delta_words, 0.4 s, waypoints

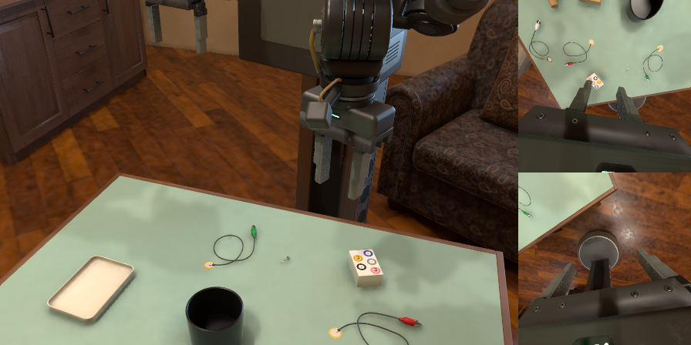R -162 301 962, 0 100 0, -82 0 57, 110. L 109 363 546, 0 100 0, -71 0 70, 45. Base. Camera 1371, 0 54 84, 100 0 0

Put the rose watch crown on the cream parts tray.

R right 0 L right 62 down 136 away 7 cw 10 close 32 B500500500
